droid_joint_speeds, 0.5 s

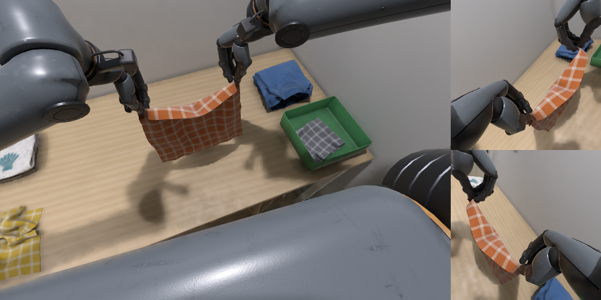R joints 113 89 -110 140 86 -48 48, 465 -138 312, -19 -3 -98, 87 46 -18, 0, tips 17 42 121, 24 57 124, 6 54 123, -13 51 121. L joints 47 63 -40 144 63 -92 71, 433 84 309, -21 -4 -98, -96 21 20, 0, tips 16 -44 121, 24 -57 124, 6 -56 124, -13 -52 121. Torso joints 707. Base. Camera 111 -17 662, 44 -12 -89, -26 -96 0

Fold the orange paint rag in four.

[0.00, 0.00, 0.00, 0.00, 0.00, 0.00, 0.00, 1.00, 0.000, 0.000, 0.000, 0.000, 0.000, 0.000, 0.000, 0.000, 0.000, 0.000, 0.000, 0.000, 0.00, 0.00, 0.00, 0.00, 0.00, 0.00, 0.00, 1.00, 0.000, 0.000, 0.000, 0.000, 0.000, 0.000, 0.000, 0.000, 0.000, 0.000, 0.000, 0.000, 0.000, 0.000, 0.000, -0.068]
